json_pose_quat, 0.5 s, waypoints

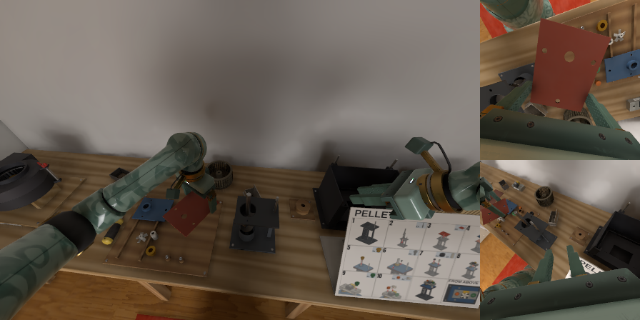R 413 -244 349, 46 45 -76, 70 -71 0, 27. L 451 173 216, 1 1 -100, 50 87 1, 103. Base. Camera 123 10 699, 73 8 -67, 11 -99 0
{"right": {"position": [0.413, -0.244, 0.349], "rotation": [0.131, -0.869, -0.354, -0.320], "gripper": 0.027}, "left": {"position": [0.451, 0.173, 0.216], "rotation": [0.003, 0.258, 0.966, 0.004], "gripper": 0.103}, "base": [0.000, 0.000, 0.000]}

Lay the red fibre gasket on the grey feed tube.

{"right": {"position": [0.413, -0.245, 0.349]}, "left": {"position": [0.447, 0.055, 0.290], "rotation": [-0.001, 0.535, 0.845, 0.000], "gripper": 0.101}}
